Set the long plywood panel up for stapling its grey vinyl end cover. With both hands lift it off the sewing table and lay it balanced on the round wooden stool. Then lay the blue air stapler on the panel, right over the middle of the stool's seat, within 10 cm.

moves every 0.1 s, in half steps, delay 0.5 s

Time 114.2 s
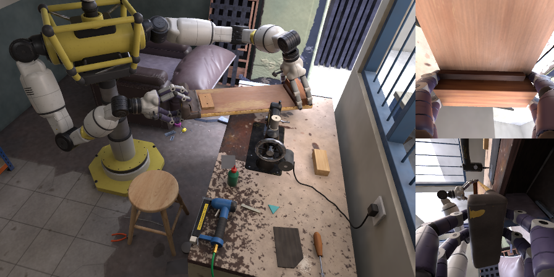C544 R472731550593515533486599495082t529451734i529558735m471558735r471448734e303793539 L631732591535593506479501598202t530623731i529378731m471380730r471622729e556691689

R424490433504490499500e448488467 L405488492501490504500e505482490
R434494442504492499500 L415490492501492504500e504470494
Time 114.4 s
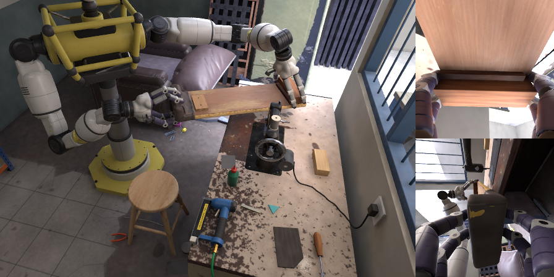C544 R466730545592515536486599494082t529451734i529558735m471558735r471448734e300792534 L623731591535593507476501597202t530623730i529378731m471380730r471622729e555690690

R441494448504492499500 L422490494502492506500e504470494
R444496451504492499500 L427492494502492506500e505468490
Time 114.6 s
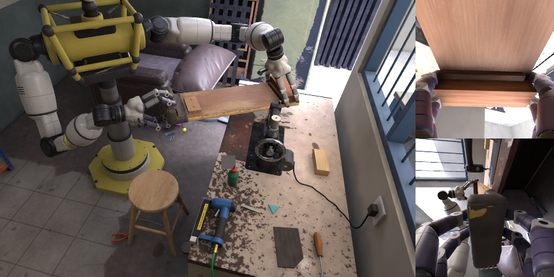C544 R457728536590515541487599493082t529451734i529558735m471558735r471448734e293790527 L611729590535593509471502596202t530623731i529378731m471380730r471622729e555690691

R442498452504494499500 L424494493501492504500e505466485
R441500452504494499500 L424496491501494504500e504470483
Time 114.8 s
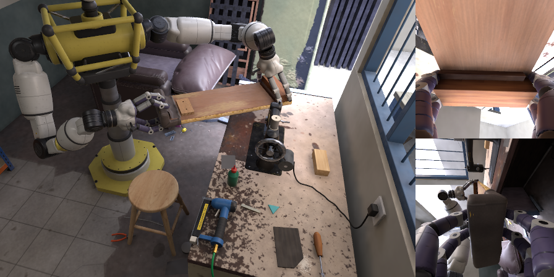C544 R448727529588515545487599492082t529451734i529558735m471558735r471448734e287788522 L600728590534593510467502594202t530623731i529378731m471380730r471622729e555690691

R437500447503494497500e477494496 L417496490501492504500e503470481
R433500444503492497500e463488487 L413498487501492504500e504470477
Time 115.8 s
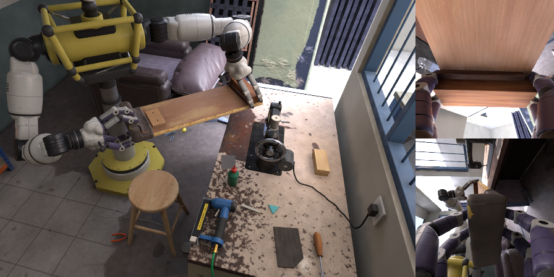C544 R415728501580515558488599491082t529451734i529558735m471558735r471448734e266781510 L556730585532593515453501588202t530623731i529378731m471380730r471622729e557675684

R413550442504496499500e455496507 L401544461501496504500e494462412
R417558447 L411554460e491484407
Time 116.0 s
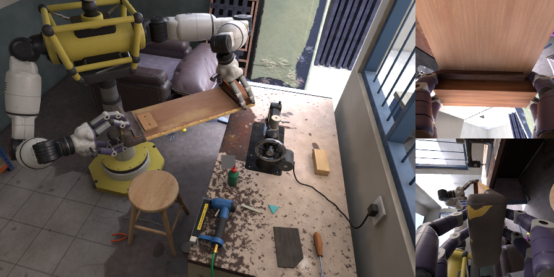C544 R406731495579515560489599490082t529451734i529558735m471558735r471448734e261779508 L544732582532593516450502587202t530623731i529378731m471380730r471622729e558673678

R422566449 L421564456e490504407
R427574451 L431574450e489518412
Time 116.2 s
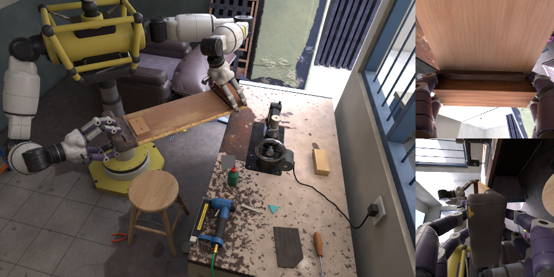C544 R397734489577515562489599490082t529451734i529558735m471558735r471448734e257778507 L533735580531593517448502586202t530623731i529378731m471380730r471622729e559672670

R437582454 L443582447e487528417
R447586456502504499500 L455586445500502504500e485536424
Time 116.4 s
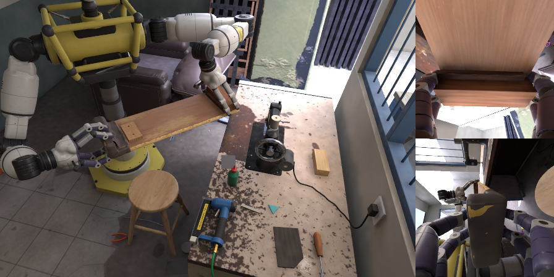C544 R388738483576515563489599490082t529451734i529558735m471558735r471448735e252777507 L523739576531593518447502585202t530623731i529378731m471380730r471622729e558668662

R455592457 L467590442500504504500m500536510r500463511e484536431
R464596458502504499500e492506507 L477594442e482540438
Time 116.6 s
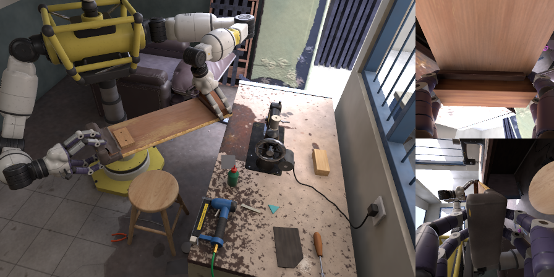C544 R380744477575515564489599490082t529451734i529558735m471558735r471448734e247777508 L513745572531593518446501584202t530623731i529378731m471380730r471622729e558665651

R475596458502504499500e503506503 L488594442499504503500e483542446
R484594459499504498500e514504499 L495594444e484544453
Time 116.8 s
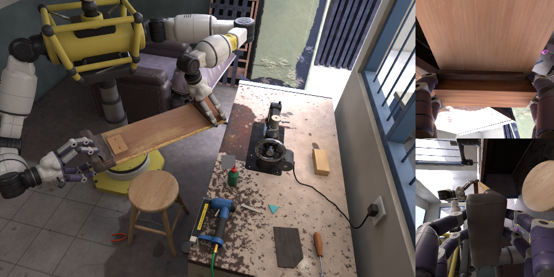C544 R372752472575514564489599491082t529451734i529558735m471558735r471448735e244777509 L506753567531593519446501584202t530623731i529378731m471380730r471622729e556667641

R490596457499506498500e522502496 L501598442497504503500e483546457
R496598457e528500489 L506598444t499470508i500551512e483546462
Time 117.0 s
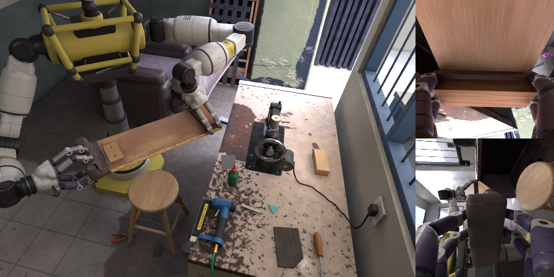C544 R367761467576514564489599491082t529451734i529558735m471558735r471448734e241777510 L501762561530593519446501584202t530623731i529378731m471380730r471622729e555671632

R500598457e536496482 L509598445e482546464
R504598455497504499500e544492476 L512600448496502501500e481548467
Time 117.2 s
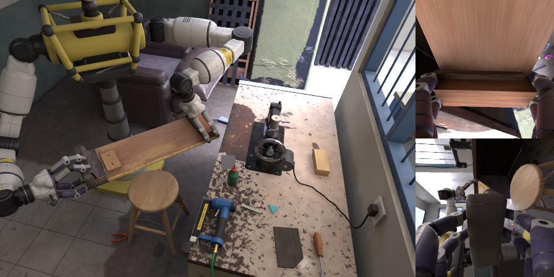C544 R363772463576514563489599492082t529451734i529558735m471558735r471448735e241777511 L498773555530593519447500585202t530623731i529378731m471380730r471622729e553675624

R507602458 L513602450e479550469
R510602460 L513600456e478550472
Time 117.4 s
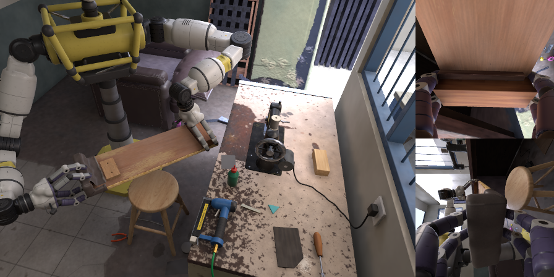C544 R361782459577514563489599492082t530451734i529558735m471558735r471448734e242777510 L498783550530593519448499585202t530623731i529378731m471380730r471622729e551680618

R510592466 L510592466e483554485
R506576478 L506576478e487554494
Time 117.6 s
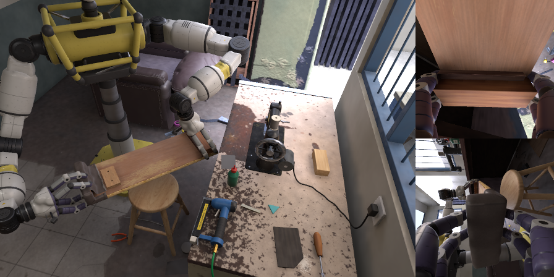C544 R361792454577513562489599493082t529451734i529558735m471558735r471448735e246777509 L498793544530593519449499586202t530623731i529378731m471380730r471622729e548684613

R505550490 L505552490e494536502
R500520496 L503520497
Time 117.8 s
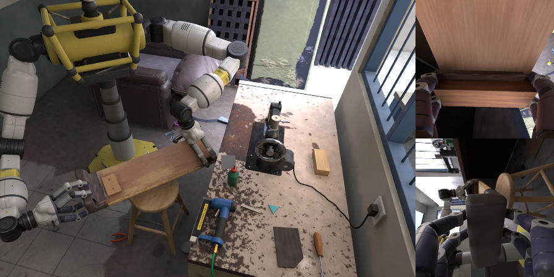C544 R361803450578513562489599493082t530451734i529558735m471558735r471448735e251776506 L499804538530594519449499586202t530623731i529378731m471380730r471622729e546690609

R499502498
hold
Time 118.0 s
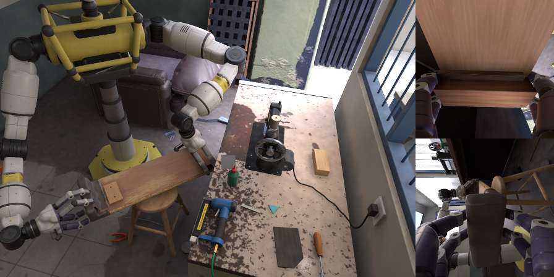C544 R362814446578513562490599493082t530451734i529558735m471558735r471448735e258773501 L500815534530594519450499586202t530623731i529378731m471380730r471622729e543695605

Lt500471508i500552512m500535510
hold
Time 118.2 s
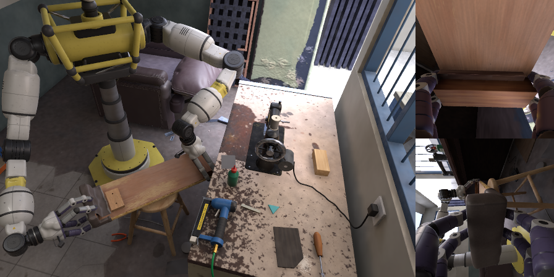C544 R363823443578512561490599493082t530451734i529558735m471558735r471448734e265770497 L501824531530594519450499586202t530623731i529378731m471380730r471622729e541701604

R499498498 L499496498
R499502498 L499500498
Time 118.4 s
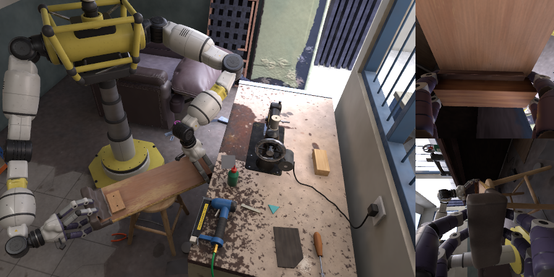C544 R364826443578513561489599492082t529451734i529558735m471558735r471448734e267770496 L502828531530594518450500586202t530623731i529378731m471380730r471622729e541703604

R499508498 L499504498
R500508500 L500504500
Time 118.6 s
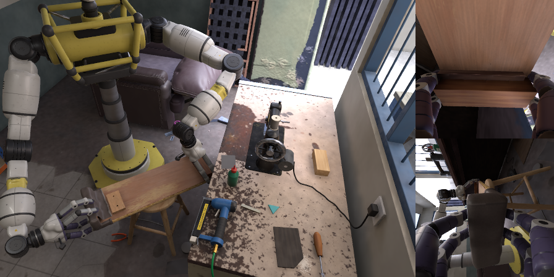C544 R363826443578514561489599491082t529451734i529558735m471558735r471448734e267770496 L502827531530594517450500586202t530623731i529378731m471380730r471622729e541703604

R499508498 L500504500
R499506498 L500504500
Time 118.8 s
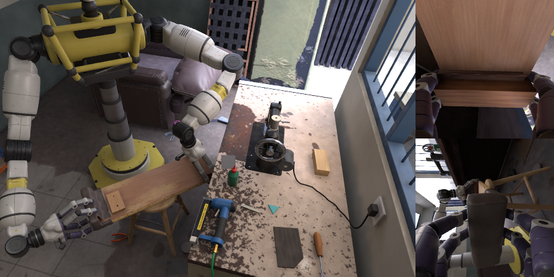C544 R363826443578514561489599491082t529451734i529558735m471558735r471448734e267770496 L502827531530594517450501586202t530623731i529378731m471380730r471622729e541703604

R499508498 L500506500
R500496500 L500496500500500500500
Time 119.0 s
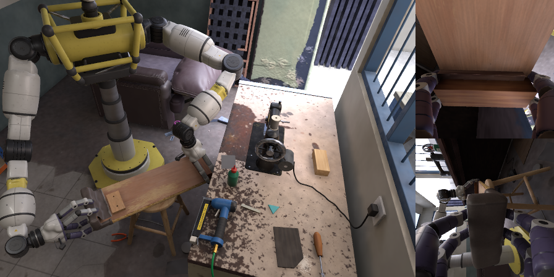C544 R363826443578514561489599491082t529451734i529558735m471558735r471448734e267769496 L502828531530594517450501586202t530623731i529378731m471380730r471622729e541703604

L500496500
hold
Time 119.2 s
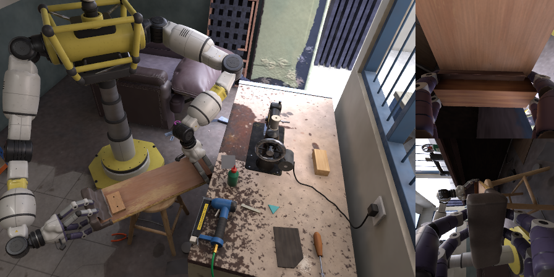C544 R363828443578513561490599492082t529451734i529558735m471558735r471448734e268769495 L502829531530594517450500586202t530623731i529378731m471380730r471622729e541704604

hold
R499498498
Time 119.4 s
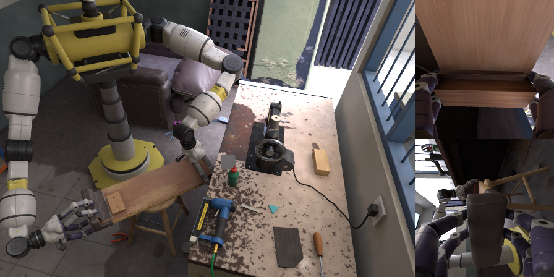C544 R363829443578513561490599491082t529451734i529558735m471558735r471448734e269769495 L502830531530594517450501586202t530623731i529378731m471380730r471623729e541704603

Li501553512m501534510r501464511
R499500498 L500500500501500502500t499473508i501548511m501530509r501468510
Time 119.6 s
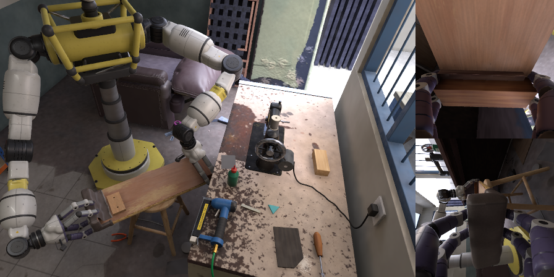C544 R363829443578513561490599491082t529451734i529558735m471558735r471448734e269768495 L502830531531594517450501586202t530623731i529378731m471380730r471623729e540704603

Rt500519495i500462492m500462492r500533492 Lt500488504i500521507m500513505r500486506
Rt500496500i500489499m500490499r500505499 Lt500501500i500499500m500500501r500500501
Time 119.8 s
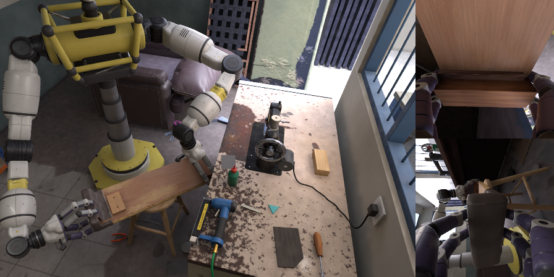C544 R363828443578514561490599491082t529451734i529558735m471558735r471448734e268769495 L502830531531594517450501587202t530623731i529378731m471380730r471623729e541705603

R499498498501502502500t500474500i500515500m500516500r500479500 Lt500503498i500497498m500498500r500502498
Rt500470500i500523500m500523500r500472500 Lt500504497i500496497m500497500r500503497
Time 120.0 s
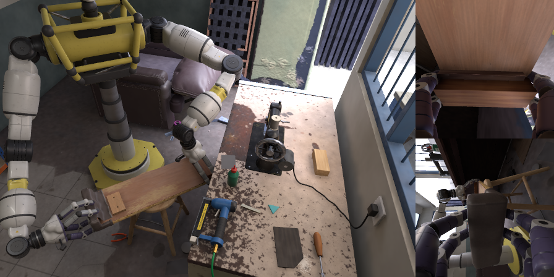C544 R363829443578514561490599491082t529451734i529558735m471558735r471448734e268769495 L502830531531594517450501587202t530623731i529378731m471380730r471623729e541704603

Rt500473500i500527499m500527499r500470500 Lt500512491i500488490m500484491r500514490
Rt500490500i500514499m500514499r500485500 Lt500523480i500476484m500469479r500524486
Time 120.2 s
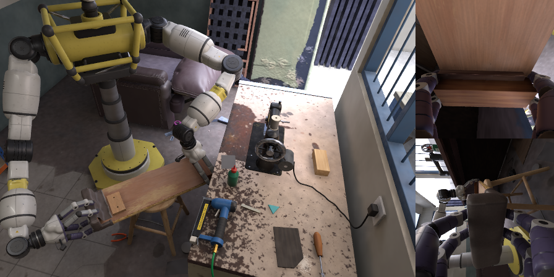C544 R363829443578513561490599491082t529451734i529558735m471558735r471448734e269769495 L502830531530594517450501586202t530623731i529378731m471380730r471623729e541705603

Ri500503500m500503500r500497500 Lt500518484i500479487r500520489
Rt500501500i500498500m500498500 Lt500510491m500487491r500510495
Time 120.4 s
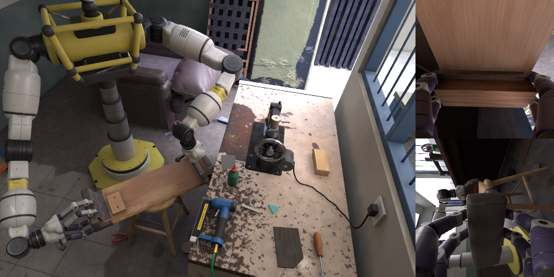C544 R363829443578514561490599491084t529448734i529558735m471557735r471447735e269769495 L502830531531594517450501586202t530625730i529376731m471377730r471626728e541705603

Lt500501499m500499499
Lm500499500
